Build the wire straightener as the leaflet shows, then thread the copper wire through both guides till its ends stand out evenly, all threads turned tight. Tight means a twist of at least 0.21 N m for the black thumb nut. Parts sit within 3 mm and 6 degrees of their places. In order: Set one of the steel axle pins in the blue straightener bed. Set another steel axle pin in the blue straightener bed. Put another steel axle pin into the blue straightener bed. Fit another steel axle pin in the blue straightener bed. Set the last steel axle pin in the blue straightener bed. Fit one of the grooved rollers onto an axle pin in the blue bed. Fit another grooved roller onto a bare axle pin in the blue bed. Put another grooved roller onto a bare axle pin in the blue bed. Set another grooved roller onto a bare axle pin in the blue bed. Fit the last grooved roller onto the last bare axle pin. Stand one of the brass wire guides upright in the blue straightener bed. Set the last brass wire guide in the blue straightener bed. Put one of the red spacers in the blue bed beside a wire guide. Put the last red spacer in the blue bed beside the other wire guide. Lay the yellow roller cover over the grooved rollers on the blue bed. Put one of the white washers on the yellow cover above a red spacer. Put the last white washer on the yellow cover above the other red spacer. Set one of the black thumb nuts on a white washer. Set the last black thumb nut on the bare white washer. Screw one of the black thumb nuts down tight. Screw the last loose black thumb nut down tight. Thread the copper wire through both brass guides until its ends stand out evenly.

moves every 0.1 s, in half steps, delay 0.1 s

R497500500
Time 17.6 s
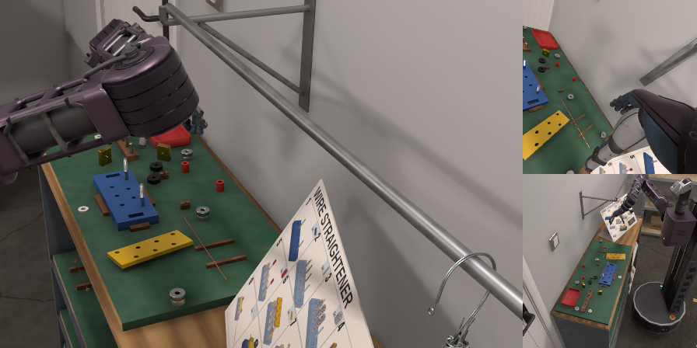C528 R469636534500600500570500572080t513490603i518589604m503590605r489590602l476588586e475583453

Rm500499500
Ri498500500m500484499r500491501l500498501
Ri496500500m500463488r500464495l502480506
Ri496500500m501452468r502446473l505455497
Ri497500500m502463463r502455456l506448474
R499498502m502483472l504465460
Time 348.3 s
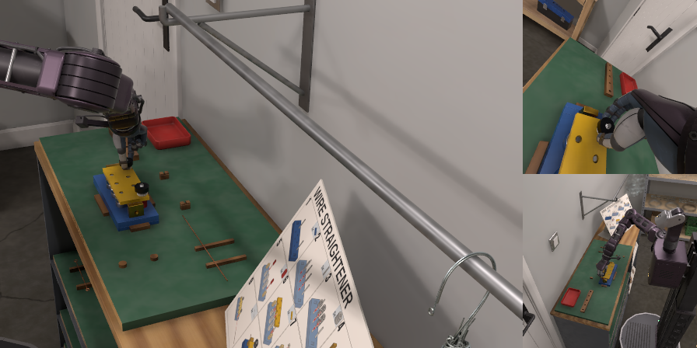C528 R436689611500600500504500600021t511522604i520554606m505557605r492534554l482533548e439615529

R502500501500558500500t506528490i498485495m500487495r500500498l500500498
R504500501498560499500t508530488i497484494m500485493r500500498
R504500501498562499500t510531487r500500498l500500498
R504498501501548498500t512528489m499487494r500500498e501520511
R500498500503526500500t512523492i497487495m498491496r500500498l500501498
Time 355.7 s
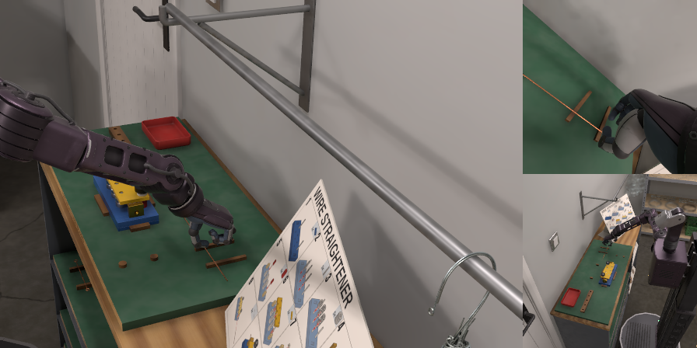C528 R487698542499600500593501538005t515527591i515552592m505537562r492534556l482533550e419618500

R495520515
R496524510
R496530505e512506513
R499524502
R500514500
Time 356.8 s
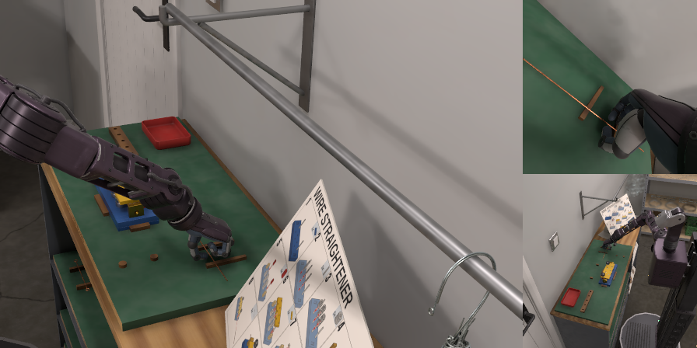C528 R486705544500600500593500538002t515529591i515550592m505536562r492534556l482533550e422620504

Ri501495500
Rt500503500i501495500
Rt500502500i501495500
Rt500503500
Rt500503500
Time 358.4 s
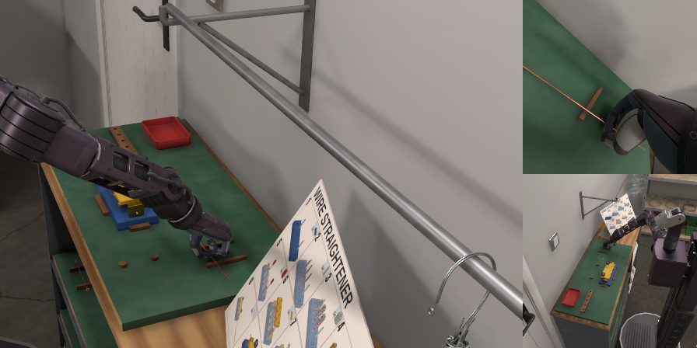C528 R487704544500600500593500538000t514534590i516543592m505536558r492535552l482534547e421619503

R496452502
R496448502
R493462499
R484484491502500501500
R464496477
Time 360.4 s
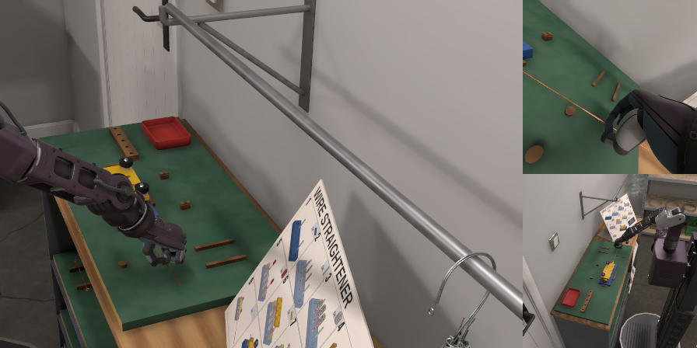C528 R467699531497600506593501537000t514534590i516543592m505536558r492535552l482534547e405614489

R494500513513500506500
R495500512512500505500
R496500510509500502500
R498500506504500501500
hold
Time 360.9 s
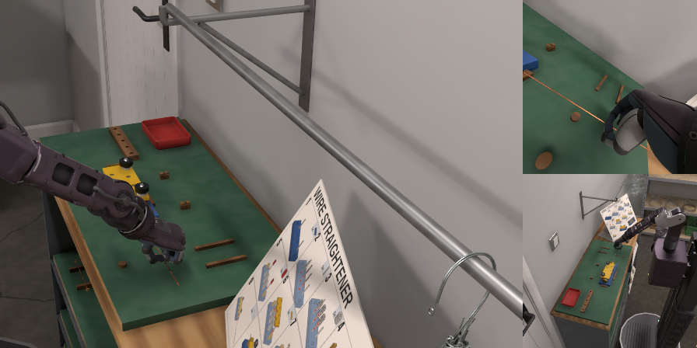C528 R466700533493599514593501537000t514534590i516543592m505536558r492535552l482534547e405614489

hold
hold
hold
hold
hold
R499500504
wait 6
R495498506
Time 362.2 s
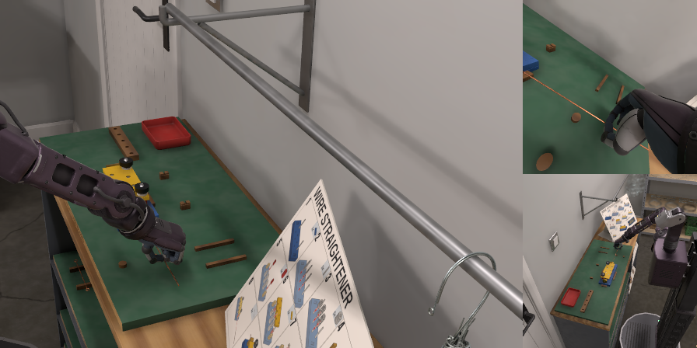C528 R466700534493599514593501537000t514534590i516543592m505536558r492535552l482534547e405614489

R494498510
R494498513
R493498515
R491500516
R491500516
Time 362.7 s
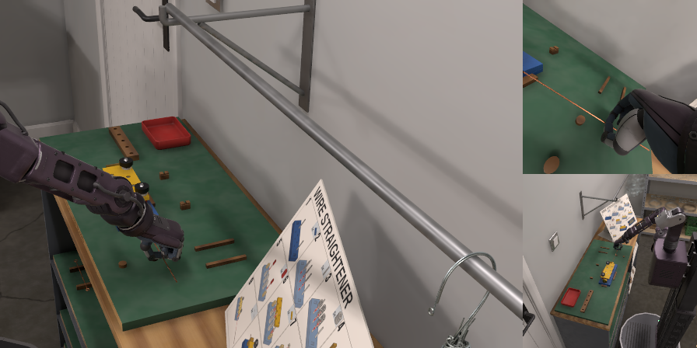C528 R465699536493599514593501537000t514534590i516543592m505536558r492535552l482534547e405614489

R493500518
R493500518
R491500516
R493500515
hold
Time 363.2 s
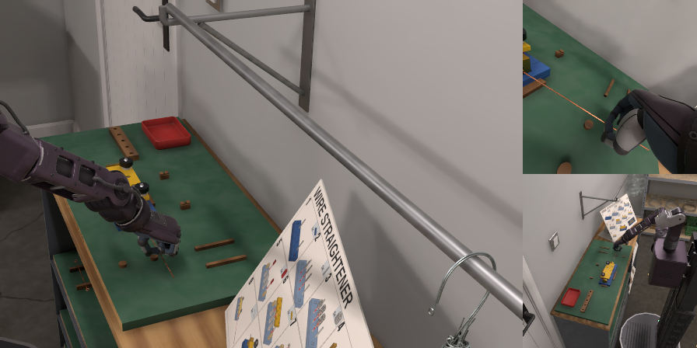C528 R463699540493599514593501537000t514534590i516543592m505536558r492535552l482534547e405614490

hold
hold
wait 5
R498498506
R494498513
R489500525498500499500
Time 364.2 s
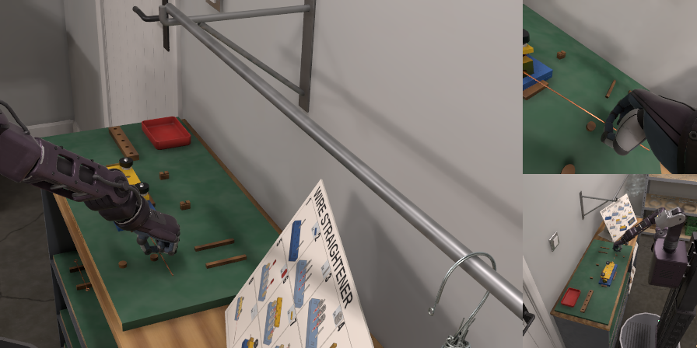C528 R463699541493599514593501537000t514534590i516543592m505536558r492535552l482534547e406614490

R484500534
R481500540
R480498541
R482500542
R482500542
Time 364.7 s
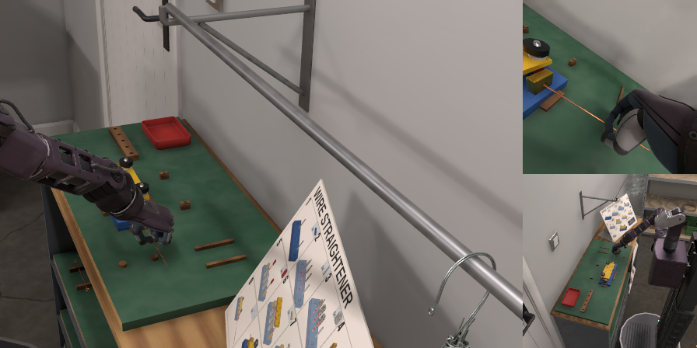C528 R458699550494599514593501537000t514534590i516543592m505536558r492535552l482534547e408615492

R480500541
R480500541
R480500541
R482500542
R480498544
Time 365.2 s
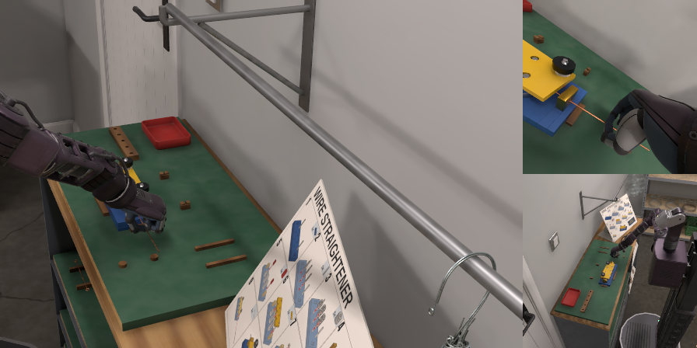C528 R454699560494599514593501537000t514534590i516543592m505536558r492535552l482534547e413617495

R480498541
R481500540e524504518
R483500538e524504521
R488498529e518502516
R489500519
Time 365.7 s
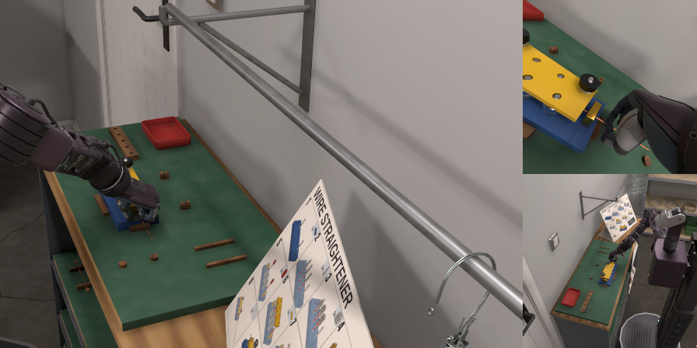C528 R450699569494599514593501537000t514534590i516543592m505536558r492535552l482534547e418618499

R494500510
R496500505
hold
hold
Rt500502499i500498499
R499500502499500502500t499500500i500499500
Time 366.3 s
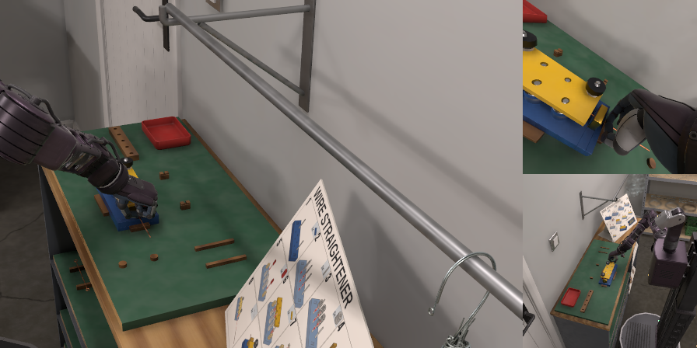C528 R449699570494599514593501537000t514534590i516543592m505536558r492535552l482534547e419618500

Rt500498500i500502500
R500500500t500495500i499504500
R504498493t500492500i499510499m500500501r500500501l500500501
R507498482497498497500t500495500i499508500m500500502r500500502
R515496468493496496500r500499502l500499502
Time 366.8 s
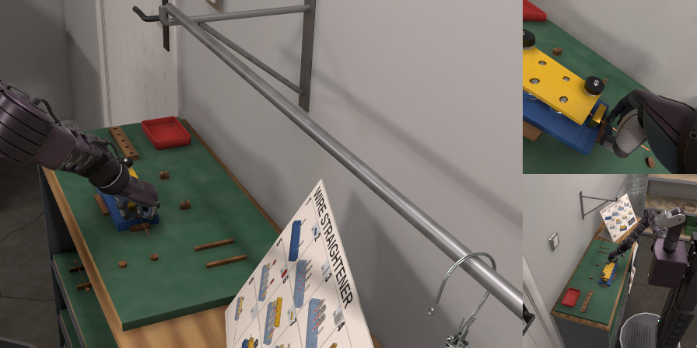C528 R450699568493599513593501538003t514527590i515551591m505536559r492535553l482534548e418618499

R521496452491496495500i500501500m500500502r500499502
R526494443490494494500m500500502l500500501
R524496444490494494500r500500501l501500501
R518496458491496495500r500500501
R512498474494498498500m500500501
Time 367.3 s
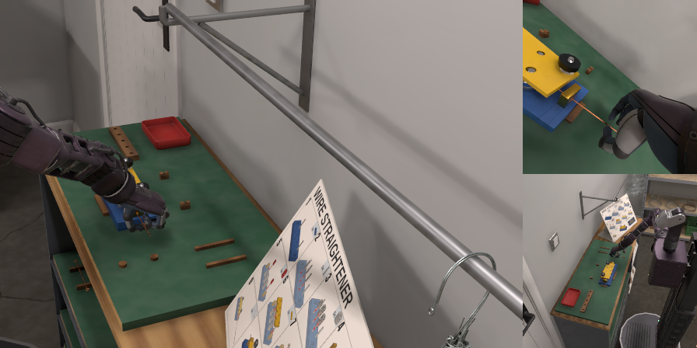C528 R456699555497600505591500541004t514527590i515552591m505536562r492534555l482533550e411616494

R506498487
hold
R500500500
hold
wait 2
R497500503500500497500t500504500i500495500
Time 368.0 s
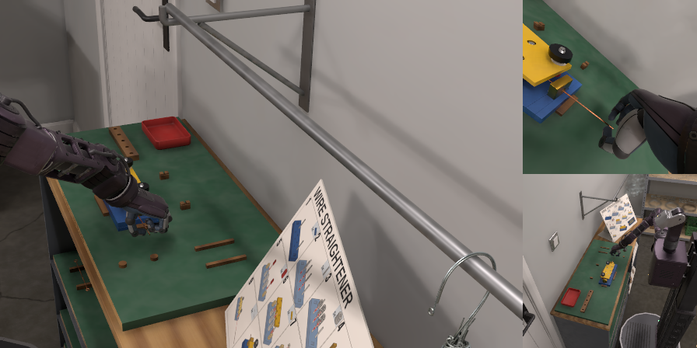C528 R457698553498600503591501542004t514527590i515552591m506536562r492534555l482533550e411616493

hold
Rt500504500
Rt500503500i500495500
Rt500503500
Rt500503500i500495500
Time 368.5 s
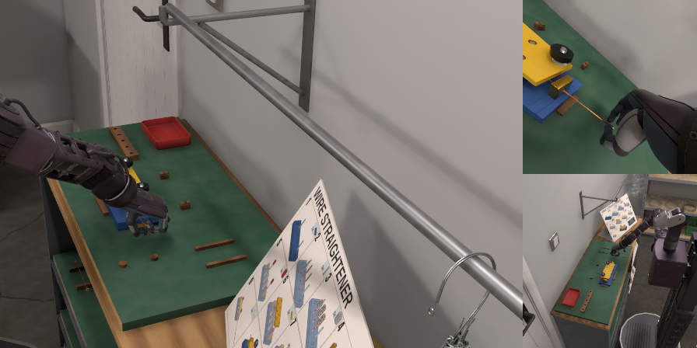C528 R456699554499600503591499542000t514532590i516546592m506536562r492534555l482533550e411616493

Rt500503500i500497500
Rt500504500
Rt501501499i501498499
Rt501503497i501496497m500500498r500500498l500500499
Rt501506496i501493495m500500497l500500498
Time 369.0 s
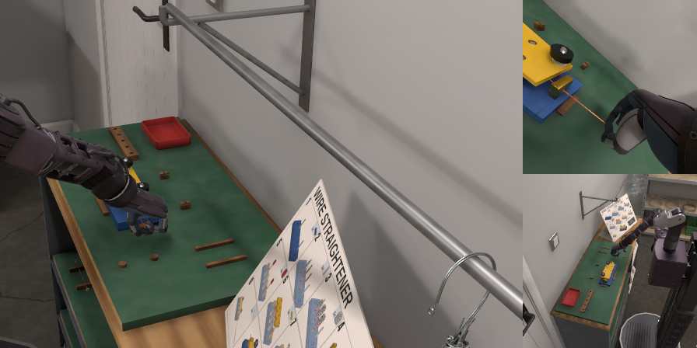C528 R456699554499600503591499542000t514534591i516544592m506536562r492534555l482533550e411616493

Rt501505496i501495496r500500497
R496500507t501507496i501494496m500500497l501500498
R494502513i501493496m500500497r500500498l501500498
R492504522r500500498
R489506531
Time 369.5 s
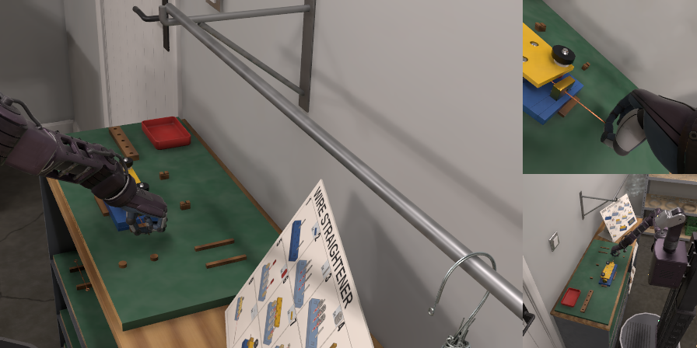C528 R456699555499600503591499542000t515533590i517543592m506536558r492534552l483533547e412616494

R485504535m500500497r500500498l500500498
R484500534
R488500526t499504498i498496497r500501498
R493500518
R495500512m500501501l500501500
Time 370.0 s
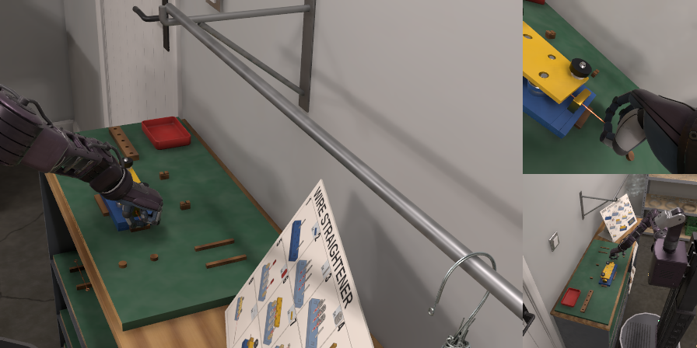C528 R453700562499600503591499542000t514533590i518543592m506536554r492534549l483533545e416618497

hold
hold
R496498505t503505497i500497498m500500501r499501501
hold
R499498502
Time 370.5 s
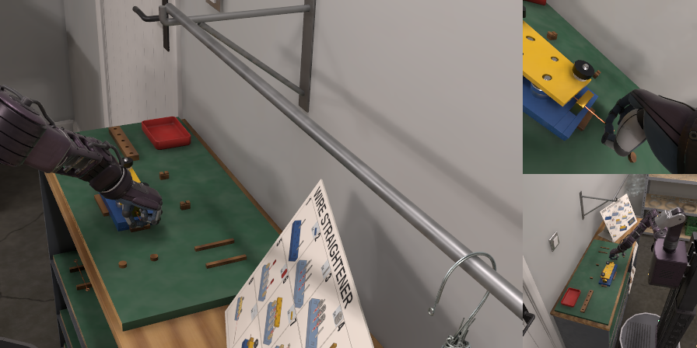C528 R453700562499600503591499542000t514533591i516543591m506537556r492535550l482534545e416618497

R501498498
R505498491
R507500482
R508500478t502506497i501495497m500500499r500500499
R506500484
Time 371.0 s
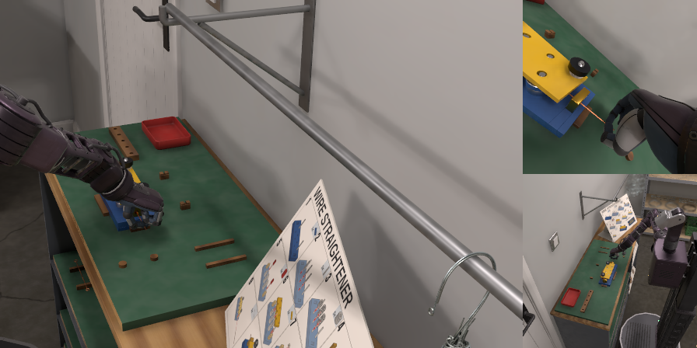C528 R454700559499600504591499542000t515533590i517543591m506537556r491535550l482534545e414617496

R504498493t502507496i501494496m500500498r500501498l500501499
hold
R500500500
Ri500494497m500501499r500500498l500500499
hold
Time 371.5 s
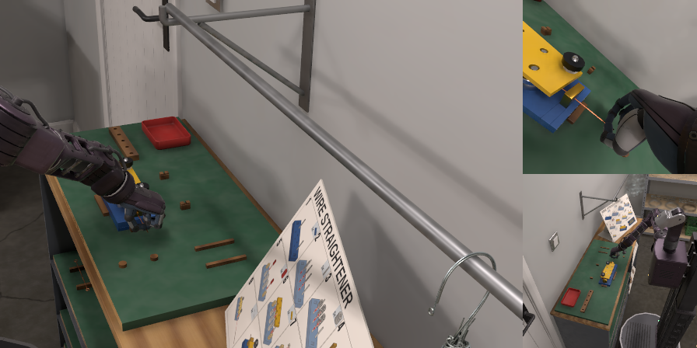C528 R455700558499600503591499542000t515533590i517543591m506537554r491536548l482535544e414617495

hold
R498498506
R496498510
R493498518
R489498522
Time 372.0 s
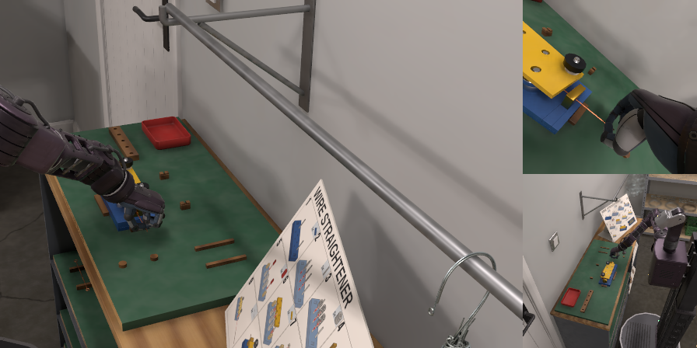C528 R454699560499600504591499542000t515533590i516543592m506538553r491536547l482535543e414617496

R490498521
R493498515
R495500509
hold
hold
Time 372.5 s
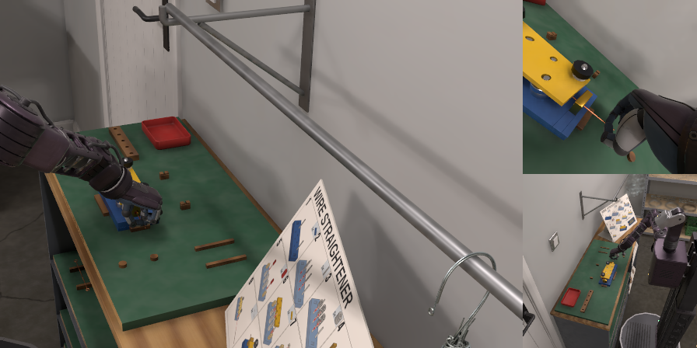C528 R453699562499600503591499542000t515533590i516543592m506538553r491536547l482535543e416618497

R499498502t502505498i501496498r500500501
R501498498
R505500488t502506497i501495497
R509500481
R509500481t501507496i501494496
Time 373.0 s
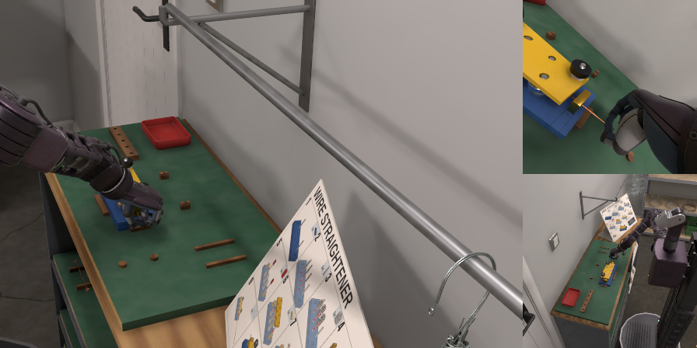C528 R454699560499600503591500542000t515533590i516543592m506538553r492536548l482535543e414617496

R506500487
R502500494
hold
hold
R498500506
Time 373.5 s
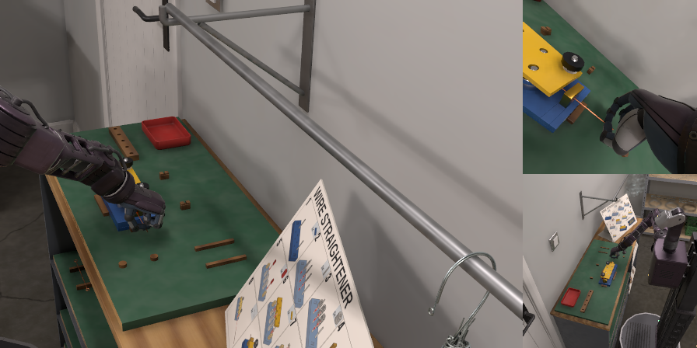C528 R455699558499600503591499542000t516533590i518543592m506538553r492536548l482535543e413617495

R494502510
R490502518
R489502522
R490500521
R493500515t500504497i499496497
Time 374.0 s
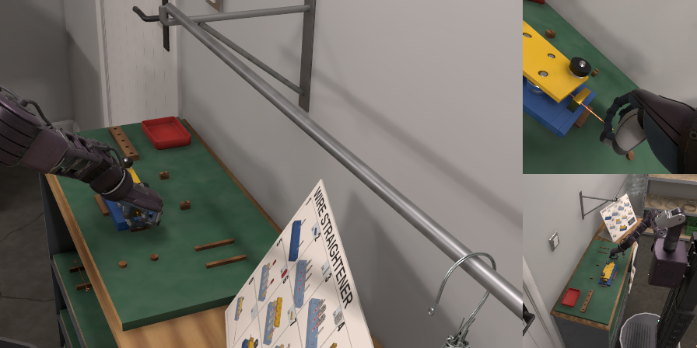C528 R453700562499600503591499542000t516533591i518543592m506538553r492536548l482535543e416618497

R496500507m500499501l501500501
hold
Rt500505498i499496498m500499502r500500502l501500502
hold
hold
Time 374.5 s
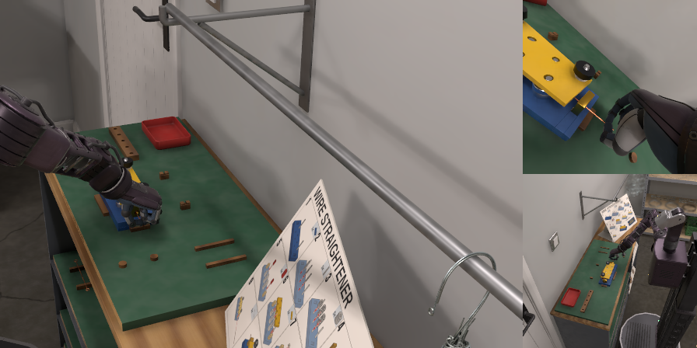C528 R452700563499600504591499542000t515533590i516543592m506537555r492536549l482535545e416618497

R499500504
R496500507
R493500515t501506497i501495497m500501499r500500499l500500499e512498510
R490500521t501507496i501494496r500500498
R489500525
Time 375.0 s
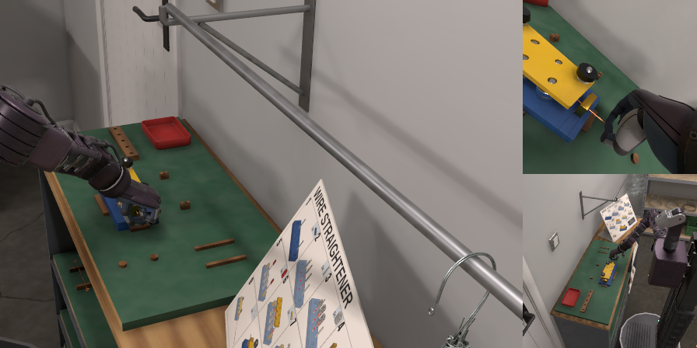C528 R451700565499600504591499542000t515533590i516543592m506538555r492536549l482535545e418618499

R489500525
R489500525m500500499r500501499l500501499
R489500522
R491500519
R495500512
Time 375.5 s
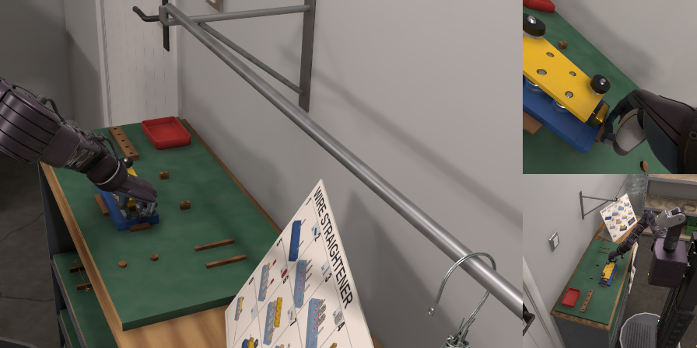C528 R449700570499600504591500542000t515533590i516543592m506538554r492537548l482535543e421619502

R498500506
hold
hold
R500500503499500502500t501504498i501497498
Rt499500500i500499500
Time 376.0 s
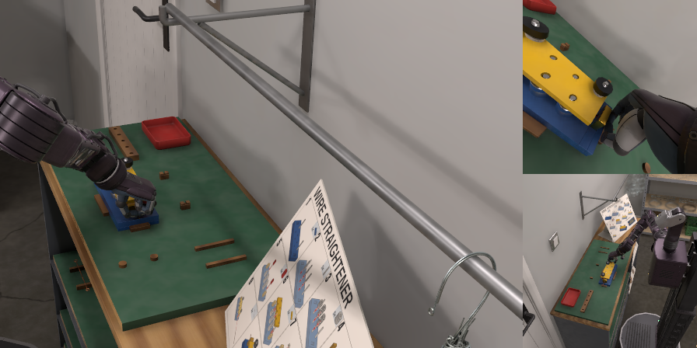C528 R449700571499600503591500542000t515533590i516543592m506538553r492537548l482536543e421619503

Rt500498500i500502500
R499500502t500495500i499505500
R499498502t500489500i498513500m500499502r500500501l500500501
R499494502501500498500t499488501i498514500m500499505r500497503l501498503
R500484500t500492501i499510500m500499506r500499503l500499503
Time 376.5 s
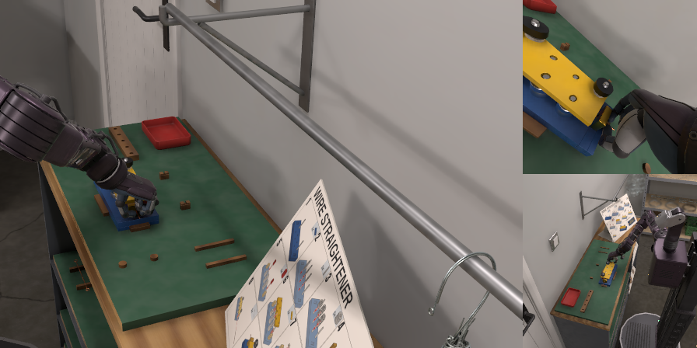C528 R449699571498600503591500542008t514524590i515554592m506537555r492536549l482535544e421619503

R498474499t500497500m500500505r500498505l501498505
R501454493i500501500m499500504l500499503
R503438484498500499500r500499504
R509428468496500499500m500500502r500500502l500500501
R514432454494500498500m500500501r500500502l500500501
